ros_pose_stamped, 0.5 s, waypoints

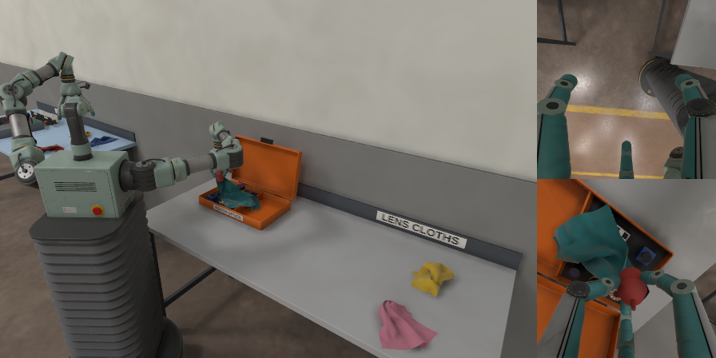R 495 -439 178, 1 0 -100, 53 85 0, 35, tips 0 -18 146, 27 15 146, -24 13 146. L 493 251 494, 0 0 -100, 0 -100 0, 142, tips 0 82 147, 71 -41 147, -71 -41 147. Base. Camera -1206 -702 966, 90 1 -43, 1 -100 1
right_pose: {position: {x: 0.4945, y: -0.4394, z: 0.1779}, orientation: {x: 0.275, y: 0.961, z: 0.001, w: 0.004}}
right_gripper: {position: 0.0348}
right_thumb: {thumb_x: 0.0000, thumb_y: -0.0180, thumb_z: 0.1460}
right_index: {index_x: 0.0268, index_y: 0.0153, index_z: 0.1465}
right_middle: {middle_x: -0.0241, middle_y: 0.0128, middle_z: 0.1463}
left_pose: {position: {x: 0.4928, y: 0.2510, z: 0.4944}, orientation: {x: -1.000, y: 0.000, z: 0.001, w: 0.000}}
left_gripper: {position: 0.1421}
left_thumb: {thumb_x: 0.0000, thumb_y: 0.0820, thumb_z: 0.1466}
left_index: {index_x: 0.0711, index_y: -0.0411, index_z: 0.1465}
left_middle: {middle_x: -0.0711, middle_y: -0.0410, middle_z: 0.1465}
base: {forward: 0.0000, left: 0.0000, turn_left: 0.000}

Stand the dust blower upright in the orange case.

right_pose: {position: {x: 0.3019, y: -0.4695, z: 0.2293}, orientation: {x: 0.046, y: 0.999, z: -0.001, w: 0.000}}
right_gripper: {position: 0.0201}
right_thumb: {thumb_x: 0.0000, thumb_y: -0.0062, thumb_z: 0.1409}
right_index: {index_x: 0.0090, index_y: 0.0053, index_z: 0.1395}
right_middle: {middle_x: -0.0071, middle_y: 0.0040, middle_z: 0.1393}
left_pose: {position: {x: 0.4927, y: 0.2509, z: 0.4946}, orientation: {x: -1.000, y: 0.000, z: 0.001, w: 0.000}}
base: {forward: -0.0002, left: -0.0001, turn_left: 0.000}
